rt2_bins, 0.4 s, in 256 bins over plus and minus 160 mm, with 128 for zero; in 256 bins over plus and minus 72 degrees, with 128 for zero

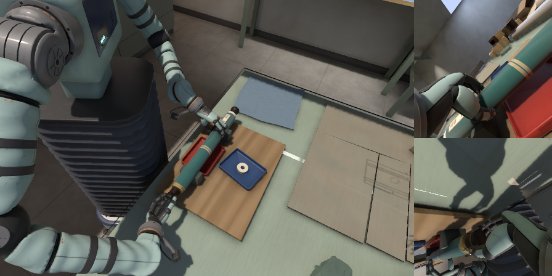R 243 -305 65, 50 87 0, -63 37 -68, 33, tips 12 16 104, 18 62 105, 3 61 105. L 390 -45 70, 37 -21 -90, -79 45 -43, 38, tips 12 -14 104, 17 -65 105, 3 -66 105. Base. Camera 337 -618 753, 2 63 -78, 100 1 3

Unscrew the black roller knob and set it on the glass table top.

0 128 129 128 92 74 138 216 131 160 116 127 111 121 128 121 125 128 128 128 128 128 128 179 128 128 128 128 128 128 128 128 128 128 128 128
